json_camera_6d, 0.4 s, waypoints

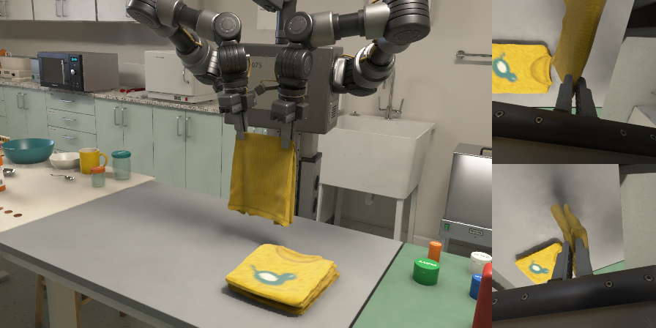R -10 -83 1262, 13 94 31, 60 -32 73, 7. L 108 -55 1176, -4 90 42, 60 -32 73, 7. Base. Camera 1318, 3 -96 -27
{"right": {"position": [-0.010, -0.083, 1.262], "rotation": [-0.789, -0.088, 0.607, 0.600, -0.322, 0.733], "gripper": 0.007}, "left": {"position": [0.108, -0.055, 1.176], "rotation": [-0.797, -0.282, 0.533, 0.602, -0.319, 0.732], "gripper": 0.007}, "base": [0.000, 0.000, 0.000]}

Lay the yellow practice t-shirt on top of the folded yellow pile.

{"right": {"position": [0.066, -0.084, 1.266], "rotation": [-0.750, -0.101, 0.654, 0.636, -0.382, 0.671], "gripper": 0.006}, "left": {"position": [0.180, -0.054, 1.175], "rotation": [-0.775, -0.285, 0.564, 0.631, -0.381, 0.676], "gripper": 0.007}, "base": [0.000, 0.000, 0.000]}
